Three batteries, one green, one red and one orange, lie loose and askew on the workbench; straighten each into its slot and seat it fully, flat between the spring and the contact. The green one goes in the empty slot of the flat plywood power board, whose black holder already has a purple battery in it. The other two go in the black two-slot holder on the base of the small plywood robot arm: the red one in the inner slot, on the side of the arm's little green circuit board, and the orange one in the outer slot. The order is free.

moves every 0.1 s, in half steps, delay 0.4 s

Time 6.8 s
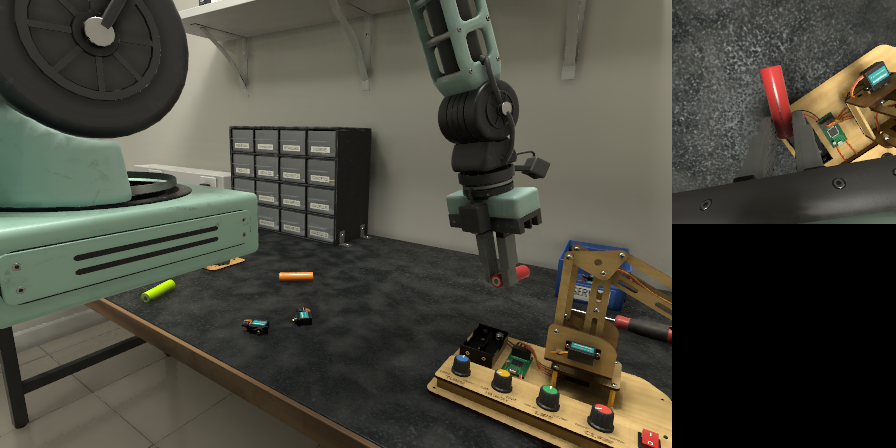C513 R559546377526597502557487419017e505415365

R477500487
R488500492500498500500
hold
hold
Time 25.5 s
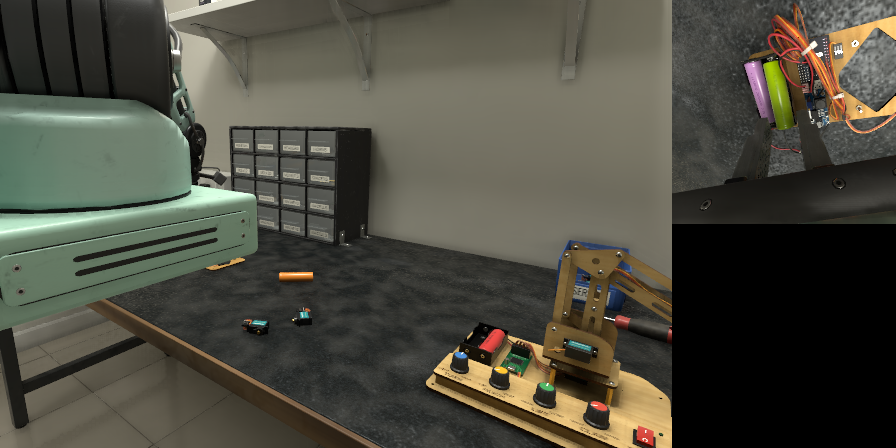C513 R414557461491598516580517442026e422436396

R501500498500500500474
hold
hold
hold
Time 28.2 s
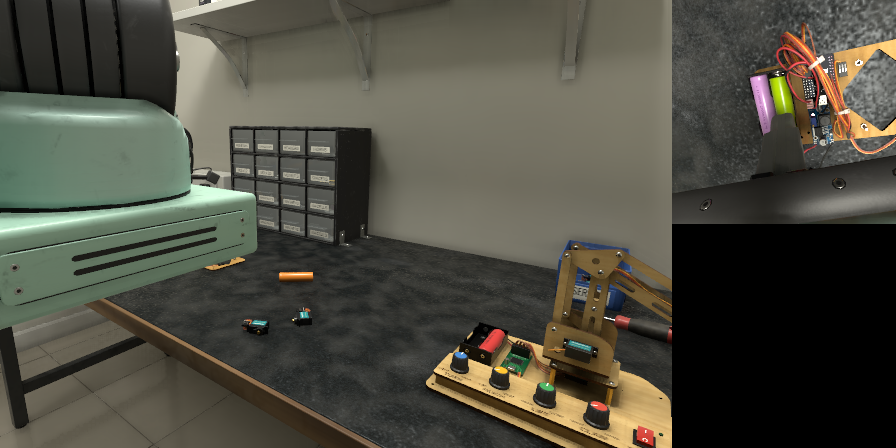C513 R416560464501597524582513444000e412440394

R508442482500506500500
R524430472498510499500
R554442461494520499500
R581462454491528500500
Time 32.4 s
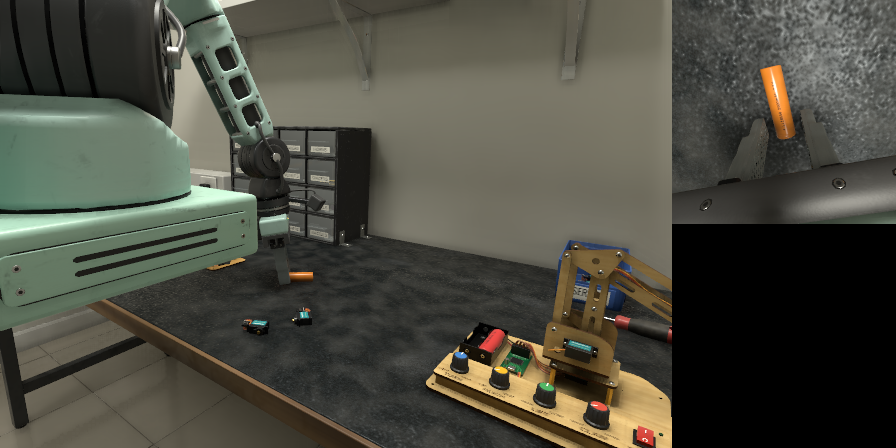C513 R478566426515599502511500401034e438432399

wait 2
R496478498
R493456497500502500500
R495434491500512500500
R506426483502528501500e461464462
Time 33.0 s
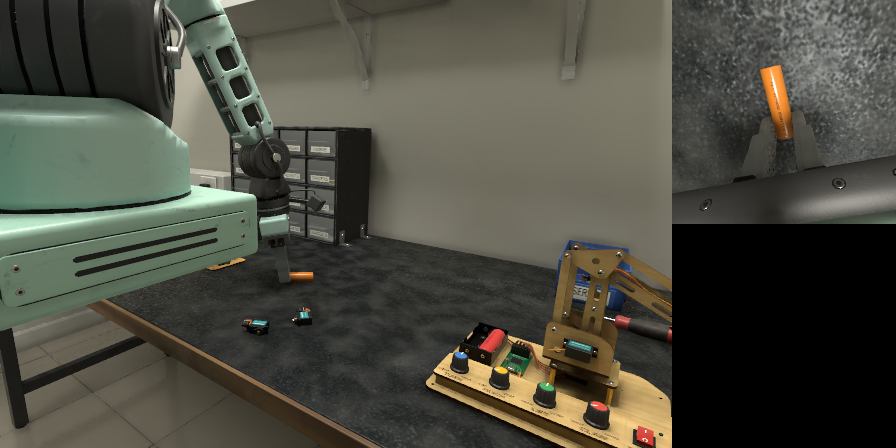C513 R478566427515599502511500401017e438432399

R532434469505548503500
R555454453507564503500
R569474446507574503500
R568486450507576503500
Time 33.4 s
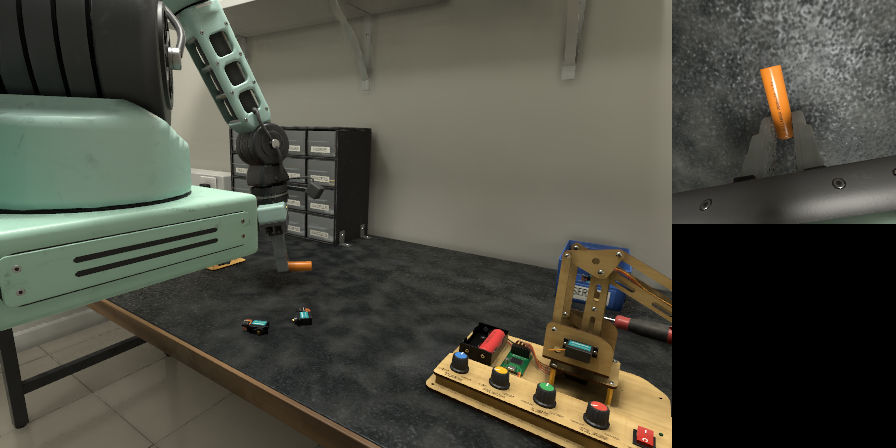C513 R477558426515599502508501400017e434428395

R564494453506576501500
R563496455507576499500
R560498457508574497500e521514516
R560500457508574497500e523516517
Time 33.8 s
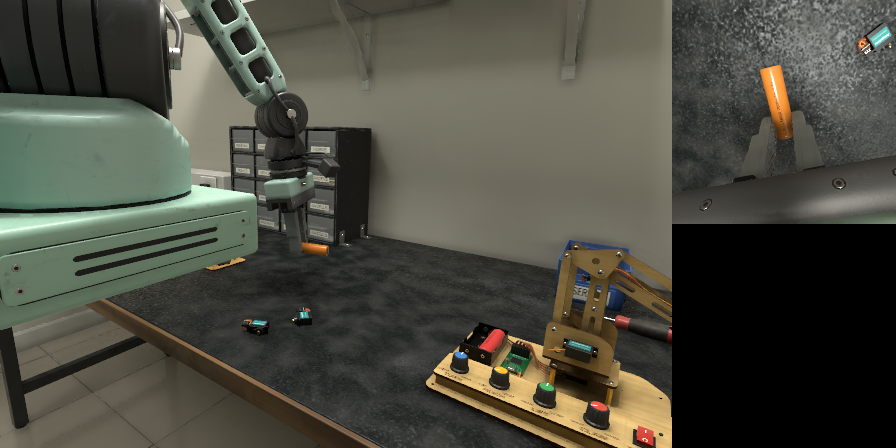C513 R487548417513599500465505406017e436421391

R558500456509574495500e525520518
R561500454507576494500
R562500456507576494500
R563502455505576494500
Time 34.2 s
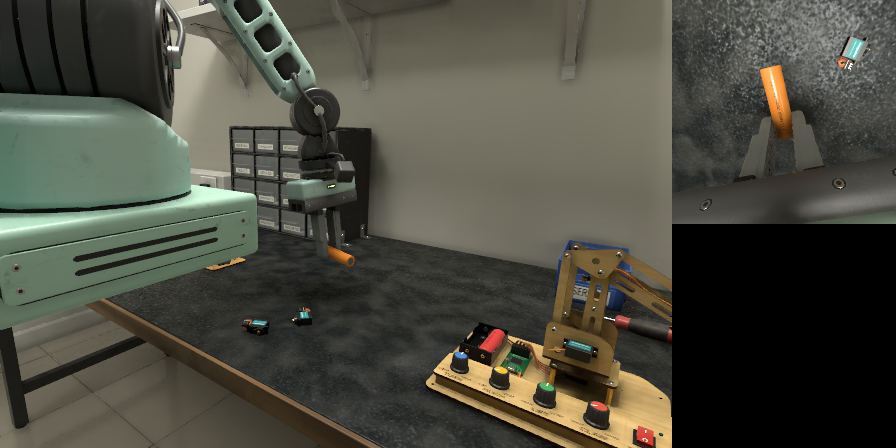C513 R501547408512599498421509439017e442423393

R567502452503576493500
R568500450504574491500e531540528
R568500450502568492500
R564500453501558494500
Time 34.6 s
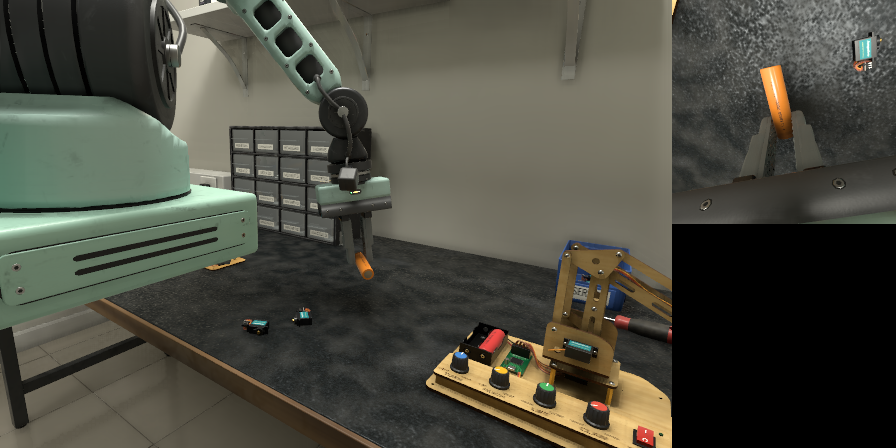C513 R514548399514599497401514490017e447427397

R554502461501544494500
R542500467500530496500
R529500476499516497500
R518498484
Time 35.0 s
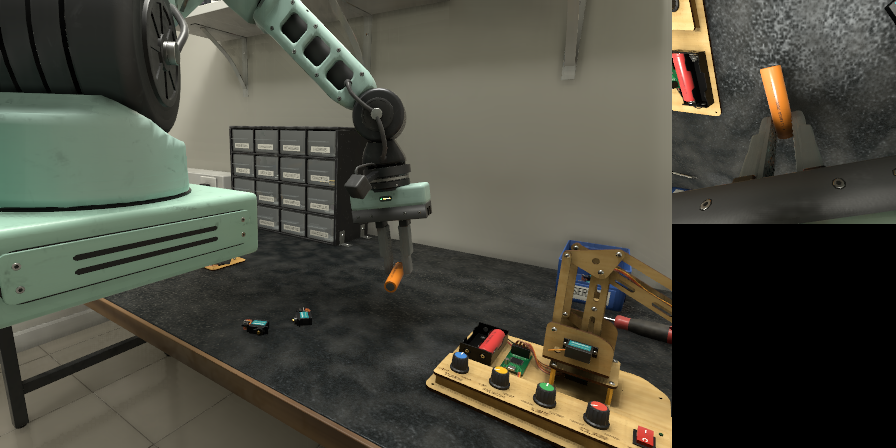C513 R528548389516598491411518543017e454435403

R509498491
hold
hold
hold
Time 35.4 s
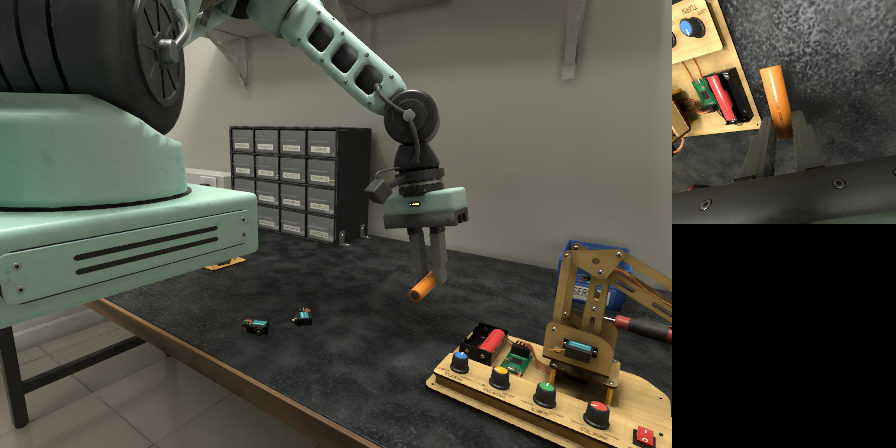C513 R538549382516598487425521563017e462439405

hold
hold
R496498498502500501500
hold
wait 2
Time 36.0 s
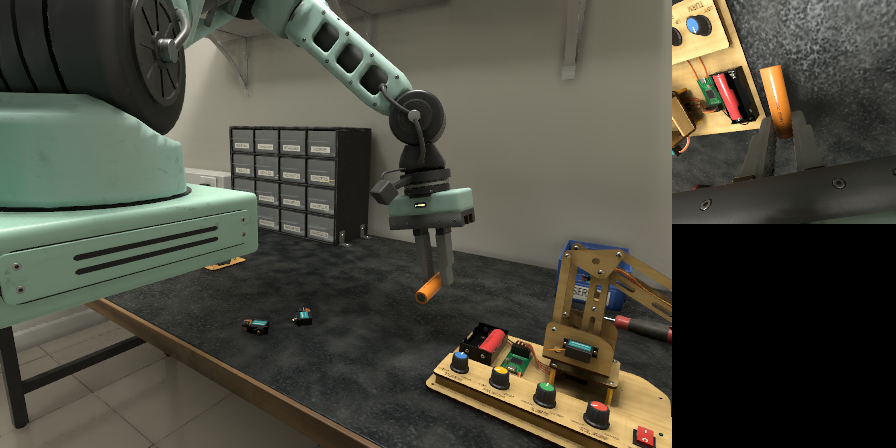C513 R539549381516598487425521563017e464439405

R518498491504500497500
R538498480508500493500e537494491
R556498471514500489500e562488480
R564502466515502487500
R555512468512502488500
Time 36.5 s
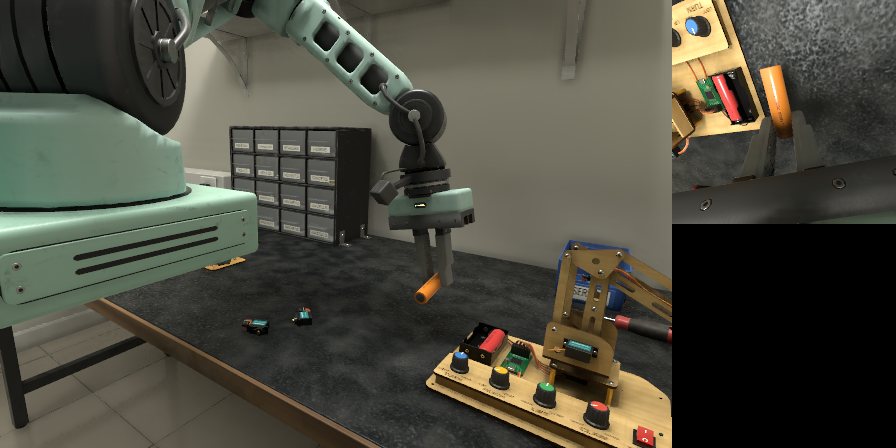C513 R539549381516598487425520563017e464439405

R536522479508500493500
R516526490
R506528496503500499500
R499524497
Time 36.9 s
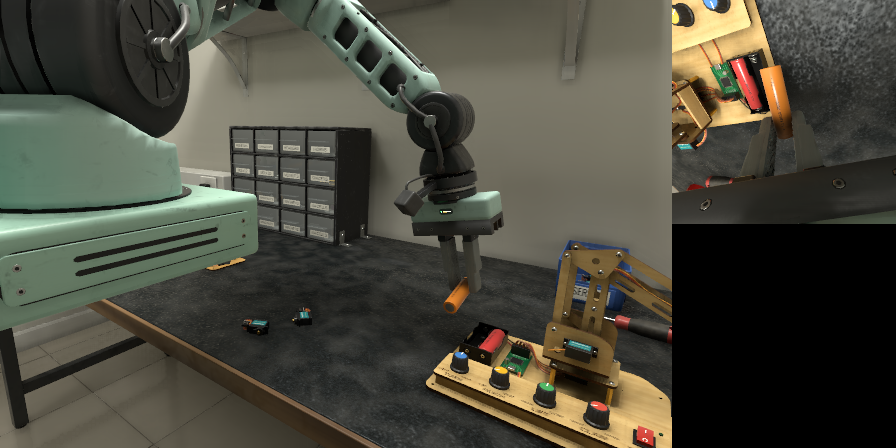C513 R550549376522597495426520565017e475437402

R495520496
R494516495
R494512495497500501500
R495508496496500503500
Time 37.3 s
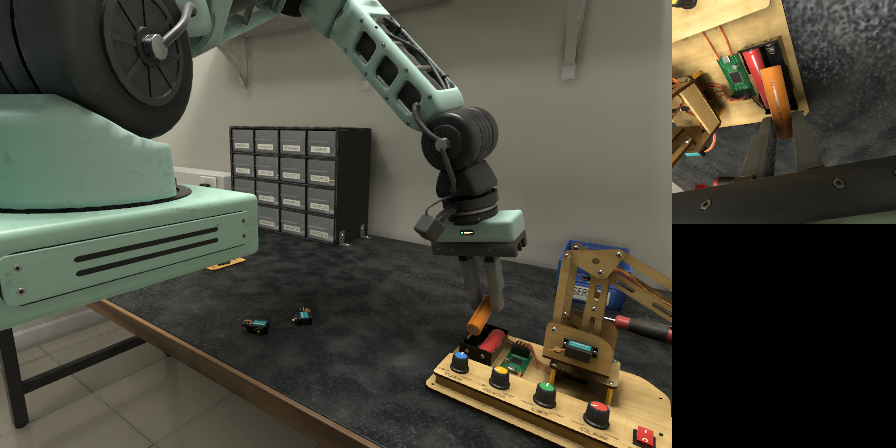C513 R555554374525597499427520565017e484440401

R494508495496500503500
R493506492496500503500
R492504489496500503500
R492504489496500505500
